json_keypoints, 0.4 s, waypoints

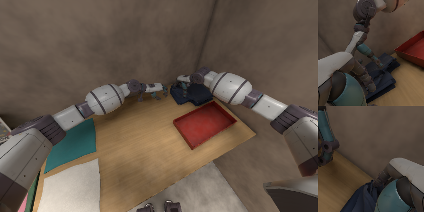R 806 -256 98, 9 4 -99, 90 42 10, 78, tips 21 -10 153, 21 122 155, 9 54 93. L 734 -100 105, 13 -41 -90, -27 86 -43, 30, tips 21 -33 154, 30 -83 155, 6 -83 154. Base. Camera 157 -9 696, 64 -7 -77, -12 -99 0
{"right": {"points": [795.2, -261.4, 217.4, 762.3, -276.4, 93.0, 850.6, -235.7, 103.1], "thumb": [21.5, -10.2, 152.6], "index": [21.3, 121.9, 155.0], "middle": [8.8, 54.0, 93.3]}, "left": {"points": [718.7, -51.3, 213.3, 727.6, -78.9, 94.3, 740.9, -121.7, 115.5], "thumb": [21.3, -32.9, 153.5], "index": [30.2, -82.6, 154.8], "middle": [5.6, -83.1, 154.2]}, "base": [0.0, 0.0, 0.000]}

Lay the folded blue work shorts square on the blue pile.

{"right": {"points": [795.8, -258.0, 207.8, 769.2, -271.2, 85.5, 836.2, -236.0, 90.6], "thumb": [21.6, 7.8, 153.5], "index": [21.5, 110.5, 154.8], "middle": [8.9, 54.0, 93.2]}, "left": {"points": [719.7, -50.6, 213.1, 728.8, -78.4, 94.1, 741.9, -120.8, 115.2], "thumb": [21.2, -33.8, 153.1], "index": [30.5, -82.8, 154.9], "middle": [5.5, -82.9, 154.4]}, "base": [-0.5, 0.2, 0.001]}
